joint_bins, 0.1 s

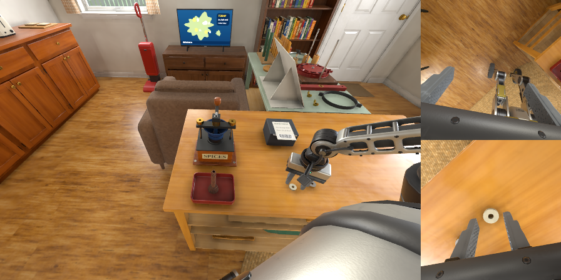R joints 61 96 -105 117 -110 50 -100, 236 -437 31, 0 0 -100, 79 61 0, 39. L joints -25 136 38 94 131 -90 30, 417 288 426, 0 0 -100, 0 -100 0, 110. Torso joints 453. Base. Head -27 46. Camera 112 -36 548, 63 -31 -71, -45 -89 0

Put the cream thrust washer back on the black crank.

126 126 127 126 126 125 130 91 128 128 128 128 128 128 128 255 128 128 128 128 128 128
